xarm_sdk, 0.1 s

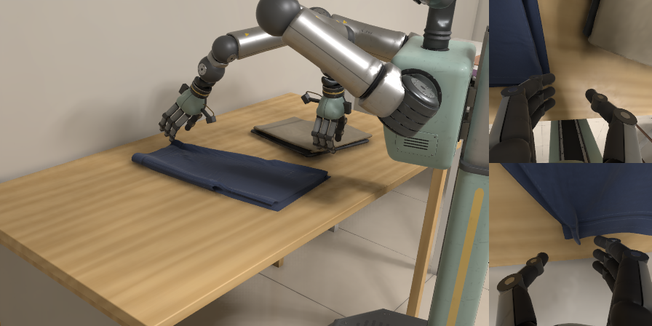R 750 16 62, 47 -8 -88, 26 96 6, 72, tips 0 -46 145, 23 45 147, 0 44 147, -23 44 147. L 292 -42 93, -5 -16 -99, -26 -95 17, 48, tips 0 34 145, 23 -32 147, 0 -32 147, -23 -32 147. Base. Camera -74 1610 721, 33 -86 -39, -92 -38 6
right.set_servo_cartesian([750.1, 16.0, 62.1, 176.3, 28.2, 163.0])
right.set_gripper_position(484)
right.move_thumb(0.0, -45.5, 144.9)
right.move_index(23.0, 44.5, 146.8)
right.move_middle(0.0, 44.0, 147.1)
right.move_ring(-23.0, 44.0, 146.6)
left.set_servo_cartesian([292.0, -41.9, 93.3, 170.3, 0.0, -15.2])
left.set_gripper_position(324)
left.move_thumb(0.0, 33.5, 145.1)
left.move_index(23.0, -32.3, 146.9)
left.move_middle(0.0, -32.2, 146.7)
left.move_ring(-23.0, -32.0, 146.7)
base.move(0.0, 0.0, 0.0)

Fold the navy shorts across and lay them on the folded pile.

right.set_servo_cartesian([750.4, 17.4, 48.5, 176.2, 28.2, 163.1])
right.set_gripper_position(488)
right.move_thumb(0.0, -46.5, 144.9)
right.move_index(23.0, 44.3, 146.8)
right.move_middle(0.0, 44.3, 147.1)
right.move_ring(-23.0, 44.4, 146.6)
left.set_servo_cartesian([292.0, -42.0, 93.4, 170.3, 0.1, -15.2])
left.set_gripper_position(323)
left.move_thumb(0.0, 33.8, 145.1)
left.move_index(23.0, -32.2, 146.8)
left.move_middle(0.0, -32.4, 146.6)
left.move_ring(-23.0, -32.6, 146.7)
